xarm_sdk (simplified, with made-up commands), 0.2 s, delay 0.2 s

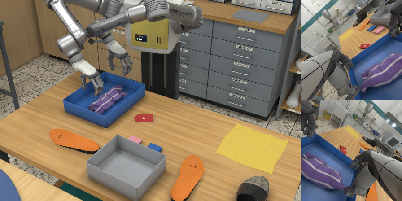R 629 -122 133, 1 0 -100, 25 97 0, 64, tips 12 11 134, 25 91 135, 6 91 135, -12 92 131. L 428 -70 133, 0 0 -100, -24 -97 0, 64, tips 12 -11 134, 24 -91 135, 6 -91 135, -11 -91 131. Base. Camera 1968 578 1051, -80 -25 -55, -30 96 0
right.set_servo_cartesian([629.2, -121.9, 133.3, 179.8, 0.4, 165.7])
right.set_gripper_position(524)
right.move_thumb(12.0, 10.6, 134.1)
right.move_index(24.5, 90.8, 135.3)
right.move_middle(6.1, 90.7, 135.1)
right.move_ring(-11.6, 91.6, 131.0)
left.set_servo_cartesian([428.5, -69.9, 133.4, 179.9, -0.1, -14.0])
left.set_gripper_position(524)
left.move_thumb(12.0, -10.6, 134.1)
left.move_index(24.4, -90.5, 134.9)
left.move_middle(6.5, -90.7, 135.4)
left.move_ring(-11.3, -91.1, 131.1)
base.move(0.0, 0.0, 0.0)

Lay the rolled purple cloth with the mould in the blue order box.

right.set_servo_cartesian([592.2, -117.4, 166.8, 179.9, 0.2, 165.7])
right.set_gripper_position(523)
right.move_thumb(12.2, 10.4, 133.7)
right.move_index(24.5, 90.9, 135.3)
right.move_middle(6.0, 90.8, 135.0)
right.move_ring(-11.5, 90.8, 131.6)
left.set_servo_cartesian([391.2, -65.1, 165.9, 180.0, 0.1, -14.0])
left.move_thumb(11.9, -10.3, 133.8)
left.move_index(24.3, -90.6, 134.9)
left.move_middle(6.5, -90.8, 135.3)
left.move_ring(-11.3, -91.0, 131.7)
